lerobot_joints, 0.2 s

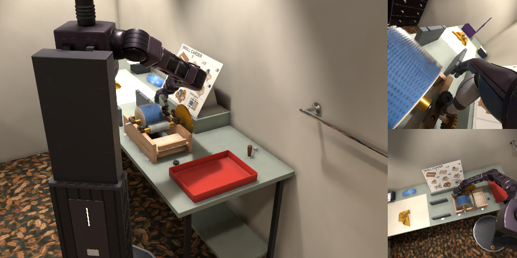R joints 40 44 -65 78 70 -30 -16, 534 -172 134, 7 6 -100, 76 64 9, 70, tips 5 -3 103, 20 79 105, 6 79 105, -8 33 55, -18 33 50. Torso joints 865. Base. Camera -1276 -477 963, 88 7 -47, 8 -100 1
{"j1.pos": 40.4, "j2.pos": 43.7, "j3.pos": -65.1, "j4.pos": 77.9, "j5.pos": 69.7, "j6.pos": -30.4, "j7.pos": -16.1, "grip.pos": 87, "thumb_x.pos": 4.9, "thumb_y.pos": -3.4, "thumb_z.pos": 103.2, "index_x.pos": 19.9, "index_y.pos": 79.0, "index_z.pos": 105.3, "middle_x.pos": 5.6, "middle_y.pos": 79.1, "middle_z.pos": 105.2, "ring_x.pos": -8.2, "ring_y.pos": 33.3, "ring_z.pos": 55.2, "little_x.pos": -18.2, "little_y.pos": 33.0, "little_z.pos": 50.1, "t1.pos": 865.4, "forward.pos": 0.0, "left.pos": 0.0, "turn_left.pos": 0.0}

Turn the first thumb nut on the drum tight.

{"j1.pos": 41.3, "j2.pos": 40.7, "j3.pos": -65.2, "j4.pos": 76.6, "j5.pos": 66.6, "j6.pos": -31.3, "j7.pos": -13.2, "grip.pos": 87, "thumb_x.pos": 14.7, "thumb_y.pos": -2.8, "thumb_z.pos": 104.2, "index_x.pos": 19.9, "index_y.pos": 79.2, "index_z.pos": 105.3, "middle_x.pos": 5.5, "middle_y.pos": 78.3, "middle_z.pos": 105.6, "ring_x.pos": -8.3, "ring_y.pos": 33.1, "ring_z.pos": 54.9, "little_x.pos": -18.0, "little_y.pos": 32.6, "little_z.pos": 49.8, "t1.pos": 865.4, "forward.pos": 0.0, "left.pos": 0.2, "turn_left.pos": 0.0}
